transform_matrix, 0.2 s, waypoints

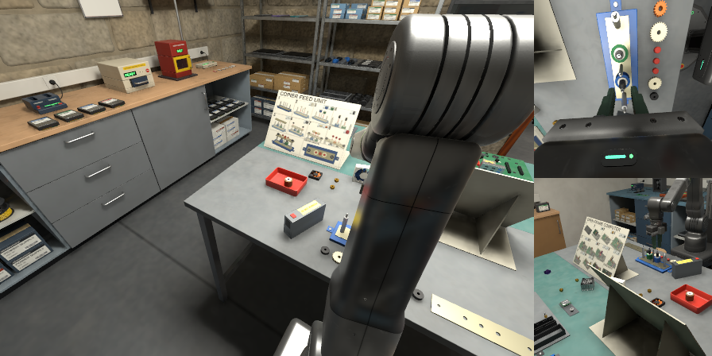R 464 43 125, 0 0 -100, -100 0 0, 28. Base. Camera -95 47 625, 67 42 -61, 53 -85 0
matrix: 0.000 -1.000 -0.001 0.464 -1.000 0.000 0.002 0.043 -0.002 0.001 -1.000 0.125; gripper: 0.028
base: 0.000 0.000 0.000

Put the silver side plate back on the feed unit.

matrix: -0.001 -1.000 -0.004 0.455 -1.000 0.000 0.002 0.012 -0.002 0.004 -1.000 0.137; gripper: 0.066
